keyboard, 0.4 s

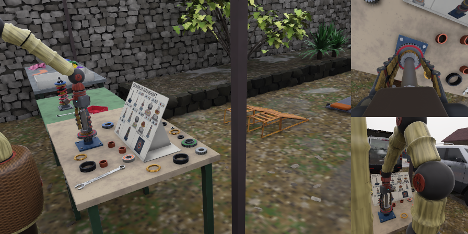R -530 562 1456, -1 100 -1, 75 0 -66, 69. Base. Camera 670, -3 35 94, 100 7 0

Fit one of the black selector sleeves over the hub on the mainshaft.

> d1 r15 w1
